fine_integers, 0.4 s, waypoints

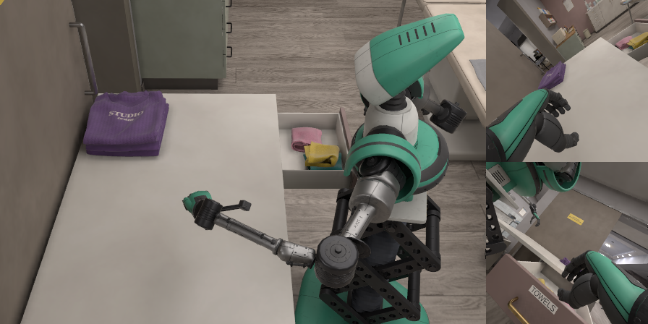R 72 -473 836, 60 49 -64, 50 40 77, 21, tips 15 28 125, 21 64 125, 4 64 125, -12 65 122, -28 66 109. L 504 313 976, 11 -19 -98, -49 84 -22, 47, tips 15 -16 124, 21 -77 125, 4 -78 125, -13 -78 122, -28 -80 109. Base. Camera 134 1310 2139, 19 -72 -67, -97 -26 1
7230,-47347,83588,11123,23057,10860,2142,1506,2762,12455,2118,6415,12534,438,6392,12523,-1221,6470,12167,-2785,6560,10901,50424,31306,97592,-8027,29595,-3242,4663,1501,-1584,12428,2126,-7734,12537,403,-7761,12525,-1268,-7750,12174,-2804,-8024,10908,0,0,0

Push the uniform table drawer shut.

7246,-45352,77389,12823,20758,10761,650,1512,3725,12457,2118,5598,12539,439,5726,12525,-1221,5648,12169,-2788,5892,10900,50439,31296,97573,-8030,29600,-3239,4679,1489,-1596,12428,2130,-7802,12522,367,-7766,12511,-1261,-7760,12145,-2771,-8085,10994,12,-3,2
